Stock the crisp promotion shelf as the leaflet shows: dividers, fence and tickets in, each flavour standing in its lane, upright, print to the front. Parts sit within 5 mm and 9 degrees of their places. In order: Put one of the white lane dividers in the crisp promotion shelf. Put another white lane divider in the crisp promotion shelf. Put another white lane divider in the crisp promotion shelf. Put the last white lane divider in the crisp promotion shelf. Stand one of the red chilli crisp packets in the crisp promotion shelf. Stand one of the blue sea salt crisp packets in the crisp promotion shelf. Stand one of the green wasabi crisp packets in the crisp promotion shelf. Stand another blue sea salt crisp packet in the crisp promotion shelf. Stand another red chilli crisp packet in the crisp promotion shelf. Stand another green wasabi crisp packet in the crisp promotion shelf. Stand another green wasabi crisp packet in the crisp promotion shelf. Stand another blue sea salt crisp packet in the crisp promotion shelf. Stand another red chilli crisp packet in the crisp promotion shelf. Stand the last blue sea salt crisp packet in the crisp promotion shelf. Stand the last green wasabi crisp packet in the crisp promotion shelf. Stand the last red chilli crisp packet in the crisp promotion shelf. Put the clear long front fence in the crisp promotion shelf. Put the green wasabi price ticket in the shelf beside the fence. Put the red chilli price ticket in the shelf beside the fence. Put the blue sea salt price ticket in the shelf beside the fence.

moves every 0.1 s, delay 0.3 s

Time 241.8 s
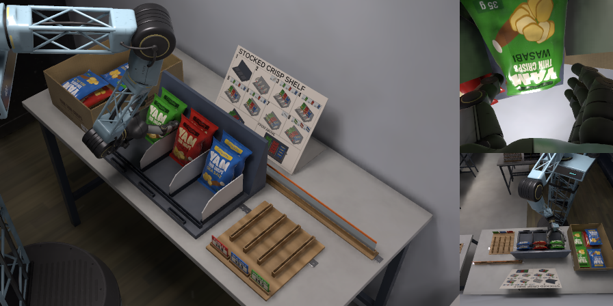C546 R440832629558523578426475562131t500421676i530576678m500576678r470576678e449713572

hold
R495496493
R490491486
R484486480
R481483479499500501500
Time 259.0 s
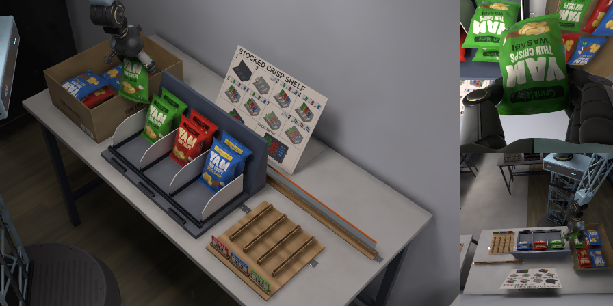C546 R426799652526590535429493570073t500449676i530546678m500545678r470544678e389623627

R503523464510505493500
R502526470510505494500
R502528478509504495500
R502530487507503496500
R503535496504502497500
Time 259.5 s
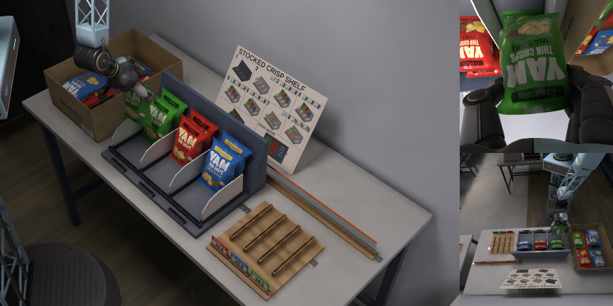C546 R429805626541577549436486576073t500449676i530546678m500545678r470544678e406642627

R505538503502501499500
R505532505
R505522504
R502511502
R500505501
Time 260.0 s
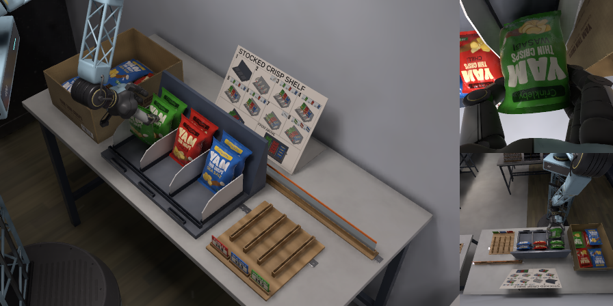C546 R431823620548569554439482577073t500449676i530546678m500545678r470544678e418671628

hold
hold
hold
hold
hold
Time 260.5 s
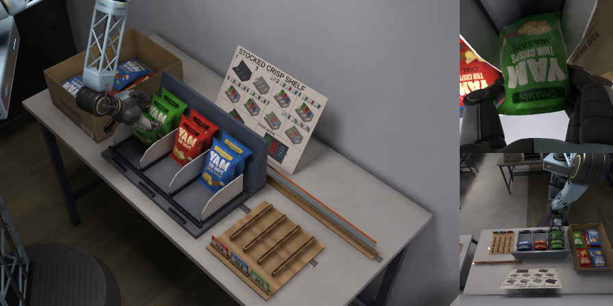C546 R432829622548569554439481577073t500449676i530546678m500545678r470544678e419678628

hold
R500500501498501501500
R500501502495503502500
R500501503493503502500
R499502503492503503500
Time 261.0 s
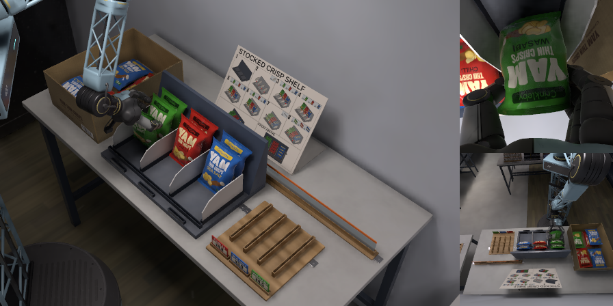C546 R432829622548569554439481577073t500449676i530546678m500545678r470544678e419677628

R500502503492503504500
R500502503492503503500
R501504503493503502500
R500506503495502502500
R500506501
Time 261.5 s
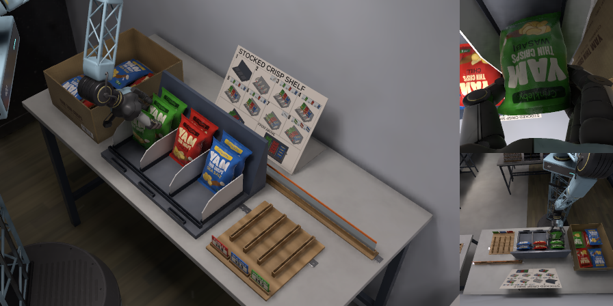C546 R432830623547576545443487582073t500449676i530546678m500545678r470544678e414670632

hold
Rt500498500i500503500m500503500r500504500
R500500500t500493500i500509500m500510500r500510500
Rt500490500i500513500m500514500r500514500
Rt500491500i500511500r500512500
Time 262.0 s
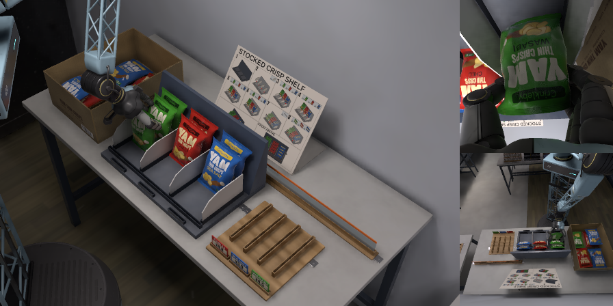C546 R432833624546581536447493584073t500449676i530546678m500545678r470544678e410668635

Rt500492500
Rt500497500
hold
Rm500502500r500502500
R500499499t500498500i500503500m500504500r500503500
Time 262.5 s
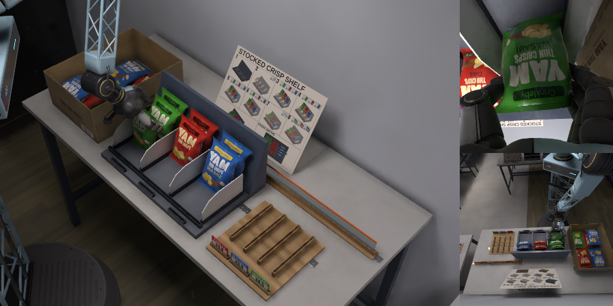C546 R432833624546581536447493584095t500440676i530558679m500558678r470558678e410668635

Rt500499500i500501500m500502500r500501500
R499499499t500496500i500504500m500504500r500504500
R499499499t500498500i500501500m500501500r500501500
Rt500495500i500505500m500504500r500505500
R500499499t500499500i500501500m500501500r500501500
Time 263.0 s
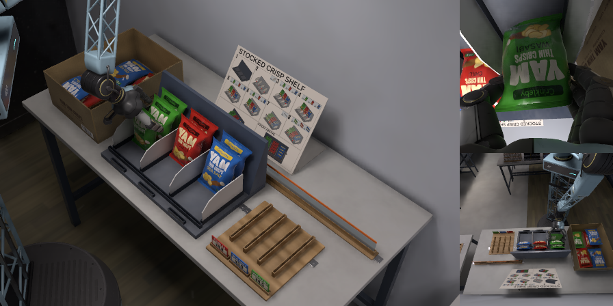C546 R432833624546581536447493584101t500437676i530561679m500561678r470561678e410668635

Rt500496500i500504500m500504500r500504500
R499499499t500499500i500501500m500501500r500501500
Rt500495500i500504500m500504500r500504500
R499498500t500493500i500507500m500507500r500507500
Rt500490500i500510500m500510500r500510500
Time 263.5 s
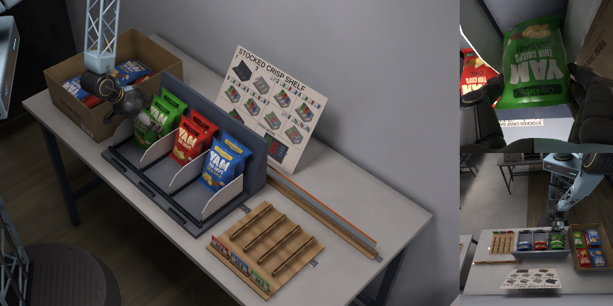C546 R432832623546581536447493584108t500434676i530564679m500565678r470564678e410668634

Rt500491499i500508499
hold
Rm500502500r500502500
Ri500501500
Rt500499500
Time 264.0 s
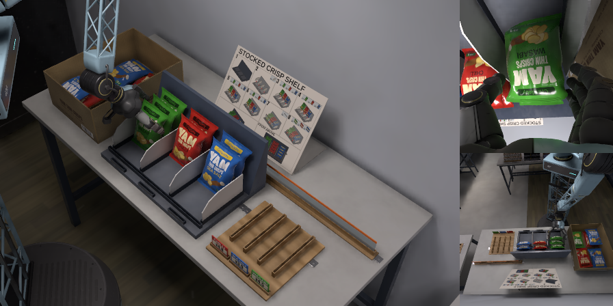C546 R432832623546581536447493584127t500424676i530574679m500574678r470574678e410667635

hold
hold
hold
hold
hold
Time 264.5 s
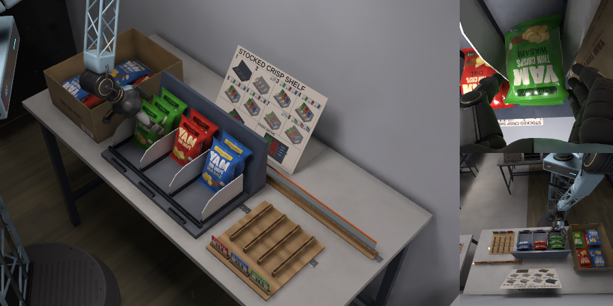C546 R432832623546581536447493584132t500421676i530577678m500576678r470576678e410667635

R497493497
R493484494
R489473491
R485467490501502500500
R485471494502507502500
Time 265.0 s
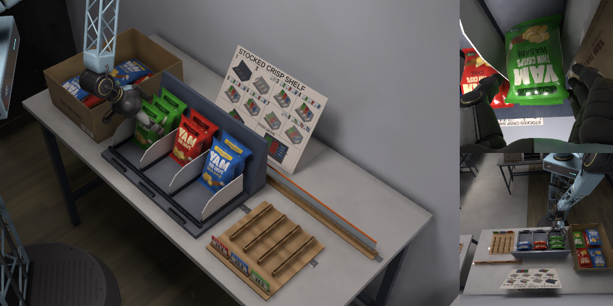C546 R431831623546581536447493584132t500421676i530577678m500576678r470576678e410666634

R485479500503513503500t500503500i500498500m500499500r500499500
R483483507504520505500t500506500i500495500m500496500r500496500
R479484513506526506500t500509500i500492500m500492500r500492500
R477485518507530507500t500511500i500490500m500490500r500490500
R476488522507531507500i500489500m500489500r500489500e480475502
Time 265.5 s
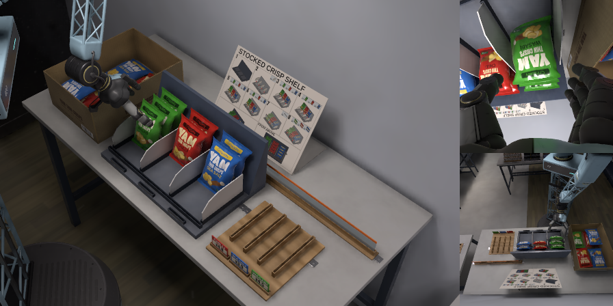C546 R424817619548581534456489589132t500421676i530576678m500576678r470576678e406652632

R476491525506531507500t500506500i500495500m500490500r500490500
R476494527506531507500t500505500i500495500m500496500r500496500
R475497529507531508500t500501501i500499500m500501500r500501500
R476500530507531508500t500499501i500496500m500499500r500499500
R476501530507531507500t500498500i500499500m500499500r500499500
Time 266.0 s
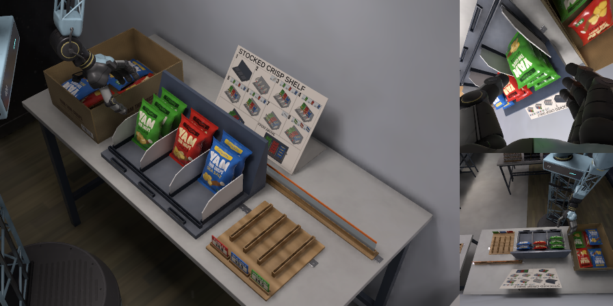C546 R412810629551584516511474596106t500433676i530563678m500563678r470563678e395639633

R476503531507531507500t500503500i500498500m500497500r500497500e489497505
R476504531507531508500t500502500m500501500r500500499e496501503
R478505529507531508500t500505500i500497500m500499500r500499500e500503502
R478507528507531508500t500502500i500499500
R477508528507531508500m500500499r500499500
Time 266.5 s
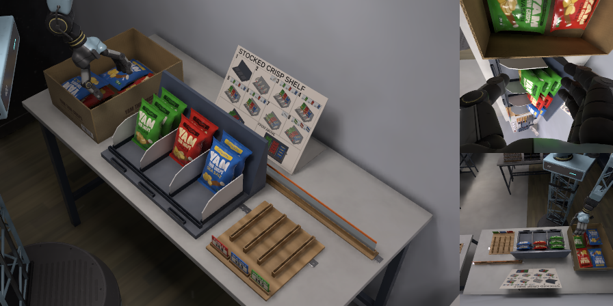C546 R399809644545589501562468572105t500433676i530561678m500561678r470561678e386634637

R477508528507531507500t500504500i500498500m500498500r500497500
R478508527507531507500t500501500i500501500m500499500r500499500
R478509526508531508500t500501500
R478510526508531508500i500501500r500501500
R477510525508531507500
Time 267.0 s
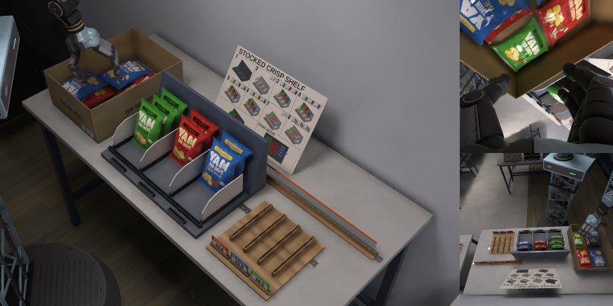C546 R385814662528596491596474513100t500437676i530559678m500560678r470559678e387638638

R476510525508530507500
R478509524507528507500e500511505
R481509521506525507500e496510507
R486506516505518505500e495505506
R490504509503511503500
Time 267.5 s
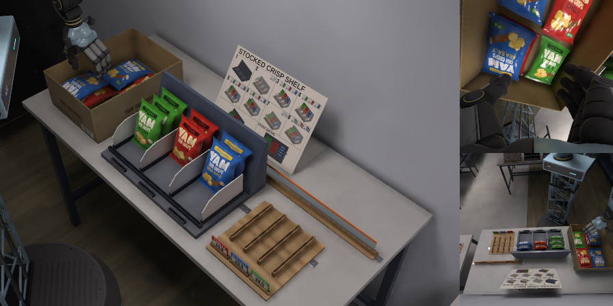C546 R373818675511599494590487458098t500438676i530559678m500559678r470559678e392646640

R495502504502505502500
R499500502501502501500
hold
R500500500
hold
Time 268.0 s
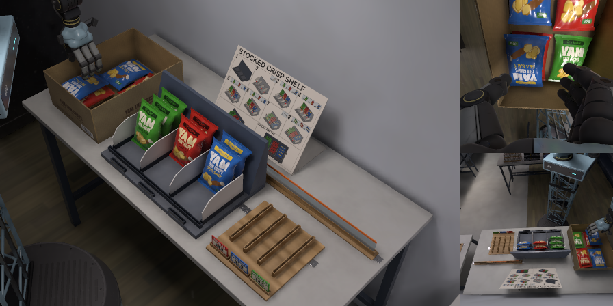C546 R365822684501600500570500429098t500438676i530559678m500559678r470559678e390649643

R500500499
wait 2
R497506497501500501500t500501500i500499500
R493514494503500503500
R489522492504499505500
R486526491505499506500
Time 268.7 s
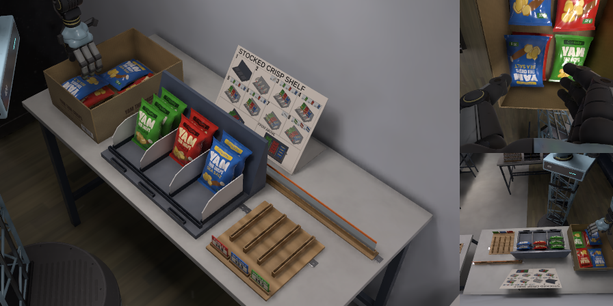C546 R365822684500600501570500428098t500438676i530559678m500559678r470559678e390649643

R487525490505499506500e474512518
R490518493504499504500e481509513
R494512494502499503500e501511503
R495511494502500503500e522516494
R495511496502500502500e535521488
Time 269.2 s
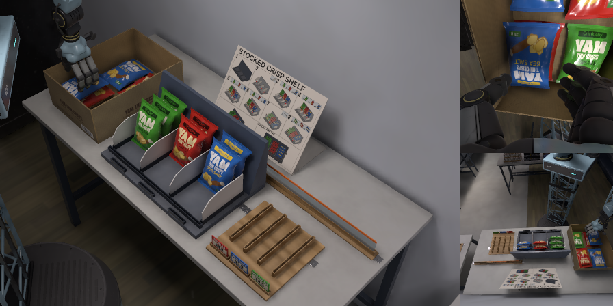C546 R359834681491599508570512429097t500438676i530559678m500559678r470559678e383655649

R495510498502500502500e536521486
R494510497502500503500e531521487
R494511497502499503500e526521489
R495516499502499502500e520524493
R496520501
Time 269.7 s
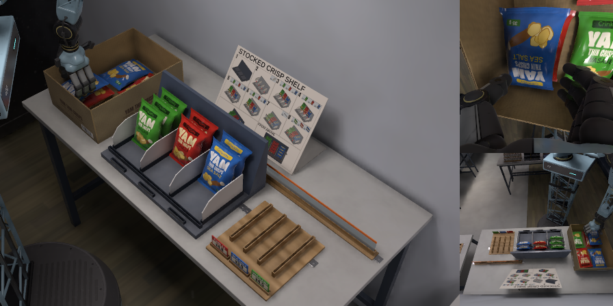C546 R356840678487599511570517430097t500438676i530559678m500559678r470559678e393664646

R496519502
R497516501
R499509500
hold
R504500496
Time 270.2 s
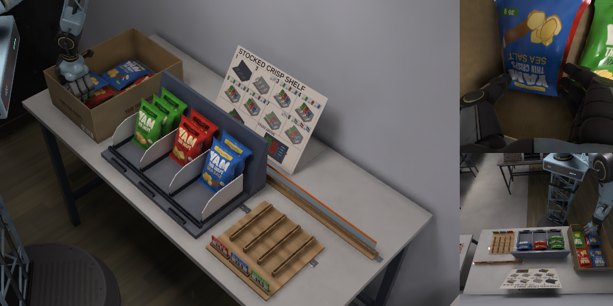C546 R353848678484598513570521432097t500438676i530559678m500559678r470559678e401676644

R507500492
R509499490
R509499490t500501499
R509500491
R509500491
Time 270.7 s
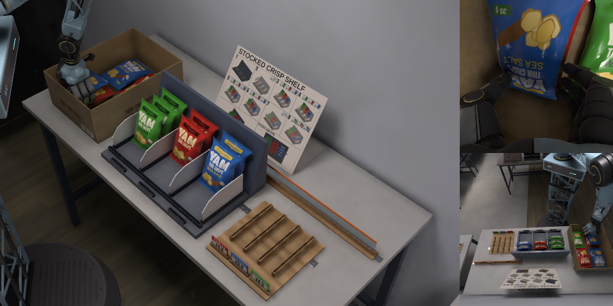C546 R354852677484598513570521432097t500438676i530559678m500559678r470559678e404679642

R510500491
R510500491
R509500491
R509500491
hold
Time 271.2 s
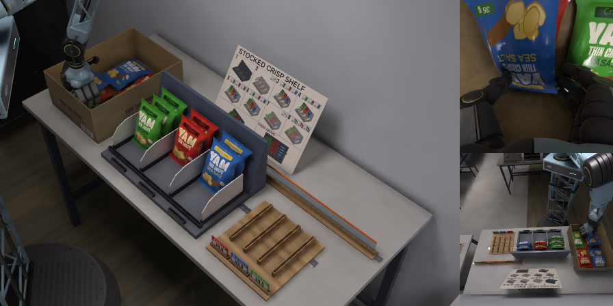C546 R359852672484598513570521432097t500439675i530559678m500559678r470559678e410679637

R502500498501500501500t500499501i500502500m500502500r500502500
R500498500502500503500t500498501i500503500
R500496499504501504500i500502500
R500495500505500505500t500496500i500504500m500503500r500503500
R500496501505500505500t500499500i500502500m500501500r500501500
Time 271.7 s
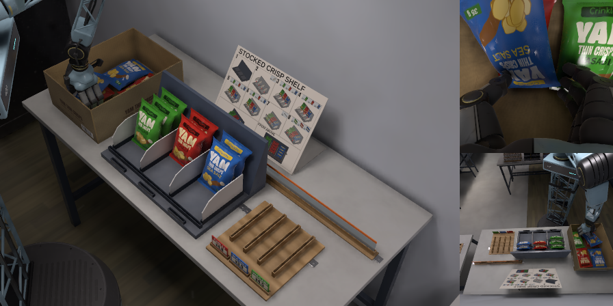C546 R363852669484598514570522432097t500439675i530559678m500559678r470559678e414680633

R497498503t500496500i500505500m500504500r500504500
R495500504500500500500t500499500i500501500m500501500r500501500
R494500506499499498500t500496500i500504500m500504500r500504500
R494500506498500498500t500499500i500501500m500501500r500501500
R494500505498500498500t500496500i500504500m500504500r500504500
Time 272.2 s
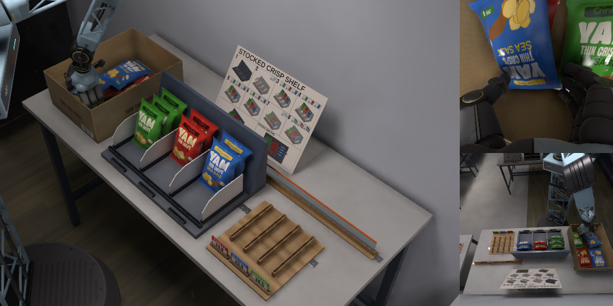C546 R362850669477595520568531433104t500435676i530562678m500562678r470562678e425684623

R494501505498500498500t500499500i500501500m500501500r500501500
R494501505498499497500t500496500i500504500m500504500r500504500
R494501505498499497500t500499500i500501500m500501500r500501500
R495501505498500498500t500495500i500504500m500504500r500504500
R495500505498500498500t500493500i500506500m500506500r500507500
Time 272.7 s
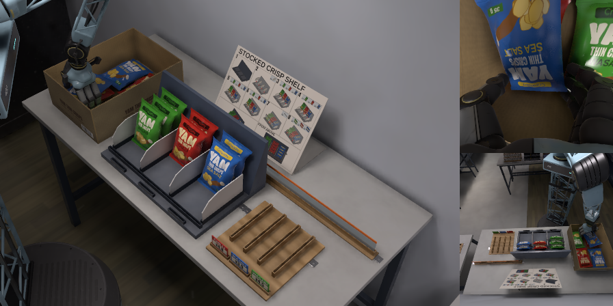C546 R359850672480596517569527433111t500432676i530566678m500566678r470566678e417681631

Rt500490500i500510500m500510500r500510500
Rt500492500
hold
hold
R500500500
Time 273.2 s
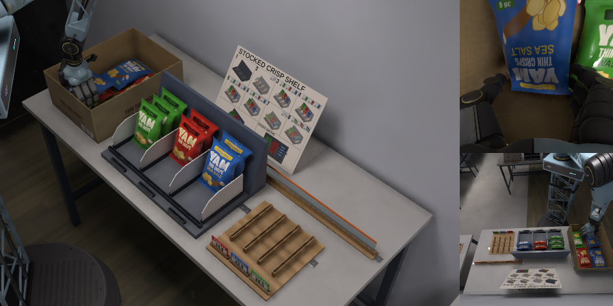C546 R356851675483598514571522433125t500425676i530573678m500573679r470574679e408678639

hold
hold
hold
hold
hold
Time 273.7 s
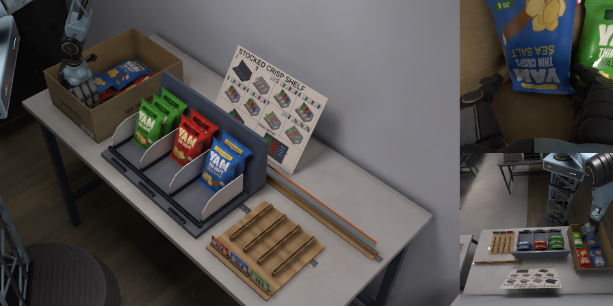C546 R356851675484598514571522433134t500420676i530578678m500578678r470577678e407678639

R501503501497497497500
R502505502495495494500t500501500i500499500m500499500r500499500e453486531
R500505505495494493500e450488530
R502505503495494493500e446490529
R503505502495494492500t500502500e447492526
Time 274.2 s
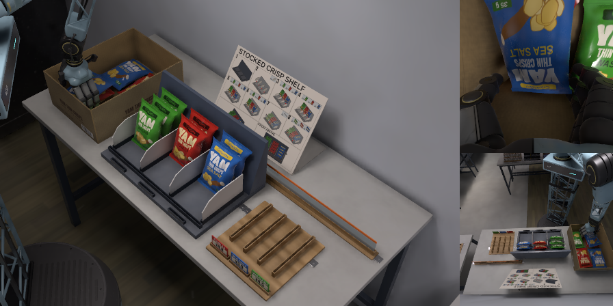C546 R357851674485598512572519433134t500420676i530578678m500578678r470577678e403677643

R502505504495493492500t500505500i500498500m500499500r500499500e461498518
R501505504495493492500t500499500i500501500m500501500r500501500
R502505502495494493500t500502500i500499500m500499500r500499500
R502502500497497496500t500499500
R501500500t500503500i500496500m500496500r500496500
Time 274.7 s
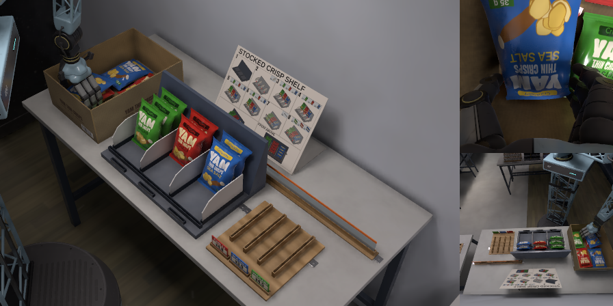C546 R358854676496600503580505440132t500422676i530577678m500577678r470577678e378673656

R501500499t500503500i500496500m500496500r500496500
R502500498i500496500m500496500r500496500
R502500498i500496500m500496500r500496500
Rt500503500i500496500m500496500r500496500
R501500499i500496500m500496500r500496500
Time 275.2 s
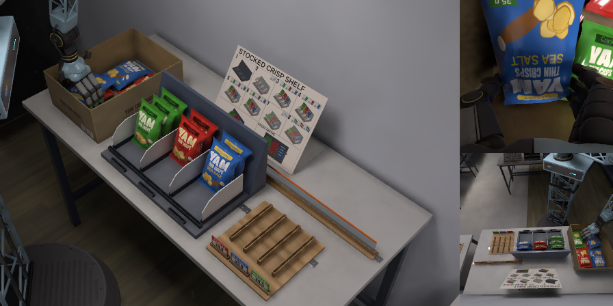C546 R359855677503600497584496446126t500425676i530573678m500574678r470574678e377675657

R502500499t500504500i500495500m500496500r500496500
R502499498t500506499i500495500m500496500r500496500
Rt500504499i500495500m500496500r500495500
R501498499t500506500i500495500m500496500r500495500
R502498499t500507500i500495500m500496500r500495500
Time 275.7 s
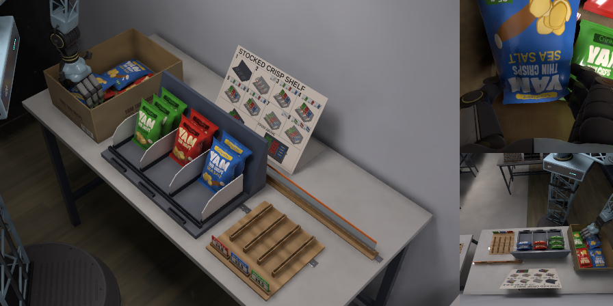C546 R360856676503600497584496445116t500429677i530568678m500568678r470568678e377675657

R502498499t500508500i500495500m500495500r500495500
R502499499t500508500i500495500m500494500r500495500
R502499499t500507500i500495500r500495500
R502498499t500501500i500495500m500495500r500495500
Rt500501500m500495500r500495500
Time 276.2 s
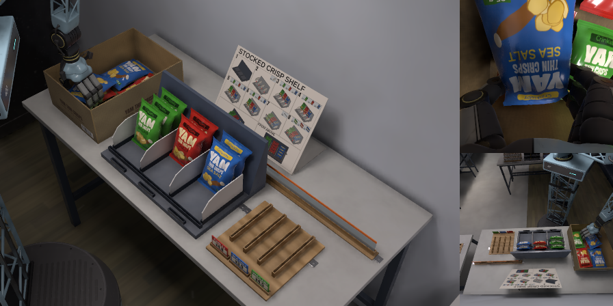C546 R361855676503600497584496445102t500437676i530560678m500562678r470562678e378674657

Rt500501500
Rt500503500
R500500499t500499500i500499500m500499500r500499500
Rt500503500i500498500m500498500r500498500
Rt500506500i500496500m500496500r500496500
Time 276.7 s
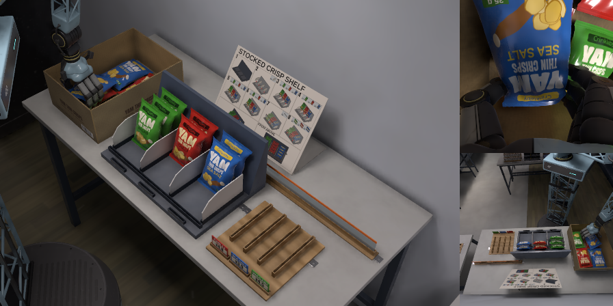C546 R361854676503600497584496445092t500440676i530555678m500555678r470555678e378674656

Rt500509500i500495500m500495500r500495500
Rt500508500i500495500m500495500r500495500
Rt500506500i500495500m500496500r500496500
Rm500496500r500497500
Ri500496500r500497500
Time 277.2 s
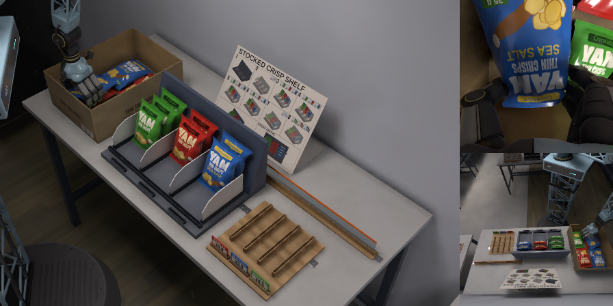C546 R361854675503600497584496445084t500445676i530552678m500552678r470551678e378674656

hold
Rt500501500m500498500
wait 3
R500493500
R500484500
R500473500e501474494
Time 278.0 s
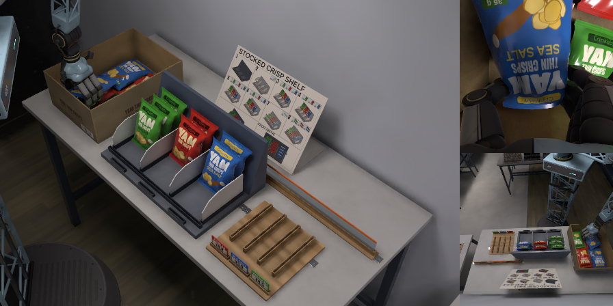C546 R361854675503600497584496445077t500448676i530548678m500548678r470547678e378674656

R500464499501500501500t500500499e504467490
R500454500
R500449499501500501500
R500452499501500502500
R500460500501499502500t500501501
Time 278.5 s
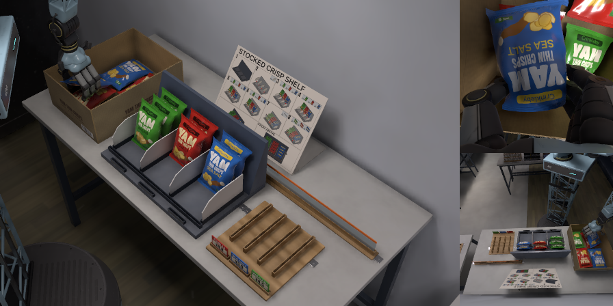C546 R361841676503600499584497445077t500448676i530548678m500548678r470547678e379663654

R500471500e509477484
R500481500500500501500
R499490500
hold
hold
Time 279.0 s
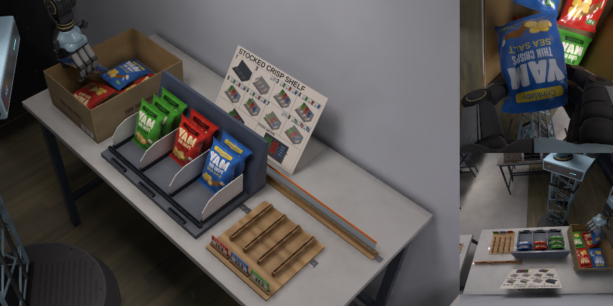C546 R361819675501600501584500446077t500447676i530548678m500547678r470547678e385644643

hold
hold
hold
hold
hold
